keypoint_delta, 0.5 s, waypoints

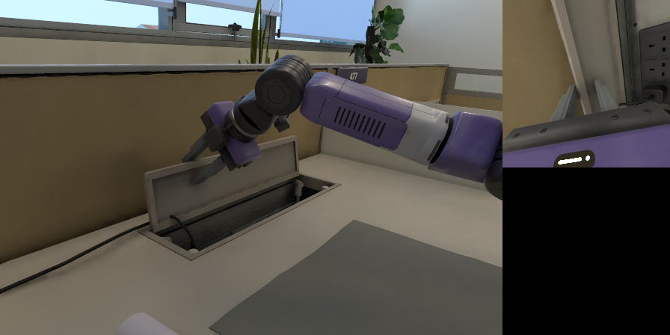R -96 227 713, -57 67 47, 52 74 -43, 35. Camera 316, 1 30 96, 100 -5 0

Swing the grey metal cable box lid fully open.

R576530437499499500499499500
